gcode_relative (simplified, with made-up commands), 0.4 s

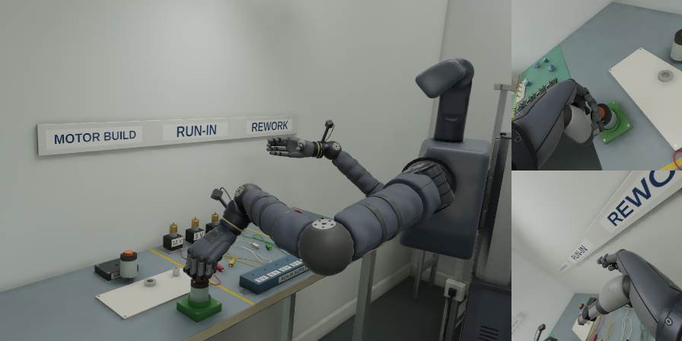R 595 -188 1144, 9 100 -1, 99 -9 9, 96, tips 15 -12 123, 21 106 124, 4 106 125, -13 107 122, -28 104 102. L 504 431 904, 13 -7 -99, -34 -94 2, 0, tips 18 -40 106, 19 -51 108, 7 -43 74, -10 -40 66, -21 -39 60. Base. Camera -36 1206 1374, 46 -86 -21, -88 -48 6

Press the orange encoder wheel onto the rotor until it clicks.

T2 G91 G1 X0.5 Y0.6 Z-10.7 A0.0 B0.0 C0.0 S0.1
T2 M100 (thumb) 1.0 -3.3 -3.5
T2 M100 (index) 2.2 5.8 -4.4
T2 M100 (middle) 0.1 0.0 -3.1
T2 M100 (ring) -0.5 0.5 -2.9
T2 M100 (little) 0.8 -0.2 -3.5
